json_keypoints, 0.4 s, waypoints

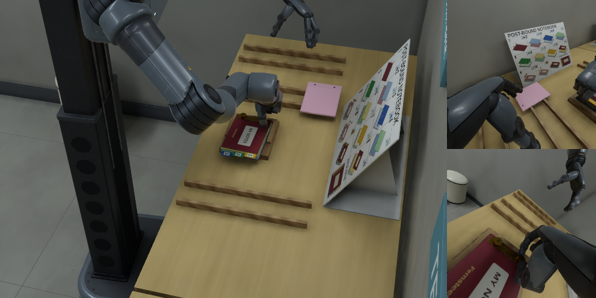R 389 43 44, 0 -1 -100, 9 100 -1, 4, tips 16 31 107, 25 57 109, 6 45 63, -14 43 56. L 435 298 158, -17 -45 -88, -96 27 5, 96, tips 17 12 122, 29 -105 124, 6 -107 125, -18 -107 121. Base. Camera 552 -1443 1288, -14 73 -67, 98 17 -2
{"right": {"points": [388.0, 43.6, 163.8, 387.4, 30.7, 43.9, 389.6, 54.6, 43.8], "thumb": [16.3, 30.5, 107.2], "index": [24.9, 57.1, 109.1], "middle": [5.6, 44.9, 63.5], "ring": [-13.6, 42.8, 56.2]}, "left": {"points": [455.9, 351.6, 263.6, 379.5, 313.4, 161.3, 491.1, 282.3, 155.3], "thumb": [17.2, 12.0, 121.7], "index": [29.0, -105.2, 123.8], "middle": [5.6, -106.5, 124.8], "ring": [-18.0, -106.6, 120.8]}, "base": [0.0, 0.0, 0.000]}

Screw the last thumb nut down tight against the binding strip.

{"right": {"points": [387.0, 44.6, 162.8, 383.6, 34.4, 42.9, 391.7, 52.7, 42.7], "thumb": [23.1, 49.6, 97.1], "index": [22.9, 38.2, 94.9], "middle": [5.6, 45.0, 63.4], "ring": [-13.5, 42.9, 56.2]}, "left": {"points": [455.9, 351.8, 264.0, 379.3, 314.1, 161.6, 490.9, 283.0, 155.3], "thumb": [17.0, 12.7, 122.0], "index": [28.5, -104.9, 123.9], "middle": [5.6, -107.3, 124.3], "ring": [-17.9, -106.7, 121.4]}, "base": [0.0, -0.1, 0.000]}
